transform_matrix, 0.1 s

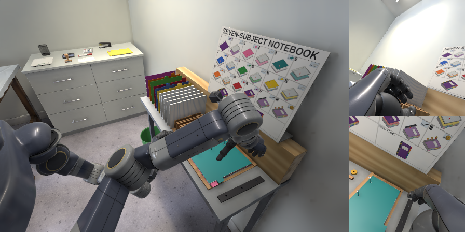R 612 -82 180, -9 20 -97, 99 -4 -10, 96, tips 15 -12 123, 21 106 124, 4 106 125, -13 107 122, -28 104 102. L 527 160 75, 100 8 -1, 6 -78 -62, 13, tips 15 -33 124, 21 -60 125, 4 -60 125, -13 -61 122, -28 -64 109. Base. Camera 277 -320 594, 37 71 -60, 88 -47 -1
right matrix: 0.055 0.994 -0.093 0.612 0.979 -0.035 0.203 -0.082 0.198 -0.102 -0.975 0.180; gripper: 0.096; thumb: 0.015 -0.012 0.123; index: 0.021 0.106 0.124; middle: 0.004 0.106 0.125; ring: -0.013 0.107 0.122; little: -0.028 0.104 0.102
left matrix: 0.062 0.056 0.996 0.527 -0.618 -0.782 0.083 0.160 0.784 -0.621 -0.014 0.075; gripper: 0.013; thumb: 0.015 -0.033 0.124; index: 0.021 -0.060 0.125; middle: 0.004 -0.060 0.125; ring: -0.013 -0.061 0.122; little: -0.028 -0.064 0.109
base: 0.000 0.000 0.000

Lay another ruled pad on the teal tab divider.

right matrix: 0.055 0.994 -0.093 0.612 0.979 -0.035 0.202 -0.082 0.198 -0.102 -0.975 0.180
left matrix: 0.066 0.137 0.988 0.528 -0.427 -0.891 0.152 0.204 0.902 -0.432 0.000 0.082; thumb: 0.014 -0.033 0.124
